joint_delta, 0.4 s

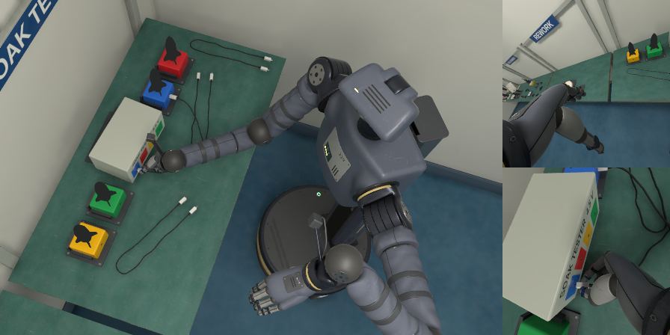R joints 31 2 -11 69 -19 -82 157, 669 -266 44, 78 1 -63, -46 -67 -58, 0, tips 11 33 123, 17 52 125, 6 44 65, -10 41 57, -22 40 52. L joints 144 74 -96 117 99 -98 44, 399 326 533, 0 0 -100, -100 0 0, 96, tips 15 12 123, 21 -106 124, 4 -106 125, -13 -107 122, -28 -104 102. Torso joints 763. Base. Camera 566 474 1635, -16 -37 -91, -96 27 5

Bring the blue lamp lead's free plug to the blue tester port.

R446510579566616611488499t510534484i507467479m500501499r499502498l500501498 L498498499498498502499500 B500500500
